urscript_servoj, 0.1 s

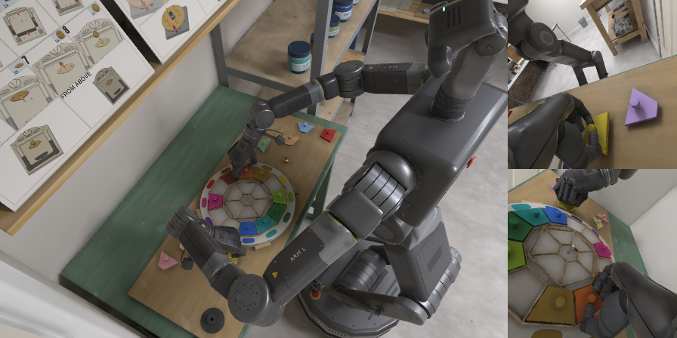R joints 66 -4 -87 59 84 -48 -29, 449 190 43, 0 0 -100, 8 100 0, 14, tips 18 26 107, 17 67 107, 7 44 74, -10 40 63, -21 39 58. L joints 18 68 -32 87 97 -102 -129, 276 441 27, 0 0 -100, 74 67 0, 2, tips 18 -34 106, 19 -57 108, 7 -43 70, -10 -40 62, -21 -39 56. Torso joints 387. Base. Camera -90 641 1051, 42 -39 -82, -73 -68 -6
servoj([1.1563, -0.0752, -1.5109, 1.0291, 1.4681, -0.8459, -0.5079]) # right
rq_move(217) # right
set_thumb([0.018, 0.026, 0.107]) # right
set_index([0.017, 0.067, 0.107]) # right
set_middle([0.007, 0.044, 0.074]) # right
set_ring([-0.010, 0.040, 0.063]) # right
set_little([-0.021, 0.039, 0.058]) # right
servoj([0.3223, 1.1791, -0.5522, 1.5126, 1.6928, -1.7757, -2.2592]) # left
rq_move(251) # left
set_thumb([0.018, -0.034, 0.106]) # left
set_index([0.019, -0.057, 0.108]) # left
set_middle([0.007, -0.043, 0.070]) # left
set_ring([-0.010, -0.040, 0.062]) # left
set_little([-0.021, -0.039, 0.056]) # left
set_torso([0.387])
set_base([0.000, 0.000, 0.0000])

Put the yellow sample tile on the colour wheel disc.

servoj([1.2112, -0.0488, -1.5262, 1.0911, 1.4867, -0.8588, -0.4459]) # right
set_thumb([0.017, 0.026, 0.106]) # right
set_index([0.018, 0.068, 0.107]) # right
set_middle([0.007, 0.044, 0.073]) # right
set_ring([-0.010, 0.040, 0.065]) # right
set_little([-0.021, 0.038, 0.058]) # right
servoj([0.3095, 1.2298, -0.5037, 1.5876, 1.7817, -1.7557, -2.1176]) # left
rq_move(255) # left
set_thumb([0.018, -0.038, 0.104]) # left
set_index([0.020, -0.052, 0.105]) # left
set_middle([0.007, -0.043, 0.068]) # left
set_ring([-0.010, -0.040, 0.060]) # left
set_little([-0.020, -0.039, 0.054]) # left
set_torso([0.385])
